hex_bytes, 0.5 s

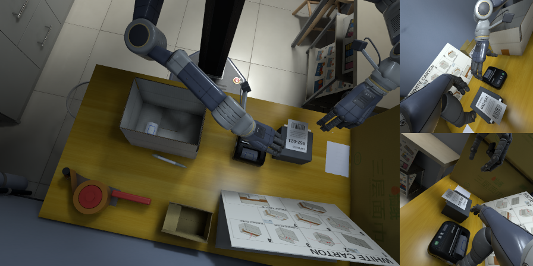R 245 769 222, 9 100 4, 96 -7 -27, 96, tips 15 -30 113, 21 123 113, 4 124 114, -13 124 110, -29 120 90. L 425 642 255, 0 100 0, 67 0 74, 47, tips 15 -16 124, 24 -78 125, 6 -78 125, -10 -40 66, -21 -39 59. Base. Camera 1645, 7 95 29, 100 -7 0

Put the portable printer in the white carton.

7D57B3BAF8008008000008007F37FF7FF8117FA80080080080180D7F380180C7F480080080080080080083C800800800800800800800800800800800800800800800800800800
